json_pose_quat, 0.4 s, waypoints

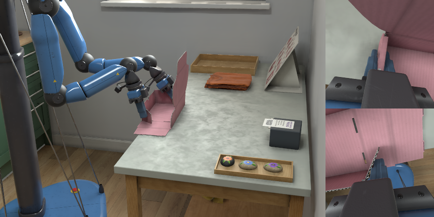R 438 -172 806, 23 -10 -97, -42 -91 0, 0. L 627 33 788, 56 -24 -79, -40 -92 0, 13. Base. Camera 269 -1942 1530, 13 92 -37, 99 -15 -3
{"right": {"position": [0.438, -0.172, 0.806], "rotation": [0.026, 0.969, -0.211, 0.126], "gripper": 0.000}, "left": {"position": [0.627, 0.033, 0.788], "rotation": [0.065, 0.927, -0.192, 0.314], "gripper": 0.013}, "base": [0.000, 0.000, 0.000]}

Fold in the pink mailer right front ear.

{"right": {"position": [0.475, -0.147, 0.807], "rotation": [0.026, 0.969, -0.212, 0.128]}, "left": {"position": [0.626, 0.032, 0.788], "rotation": [0.069, 0.926, -0.200, 0.314], "gripper": 0.003}}
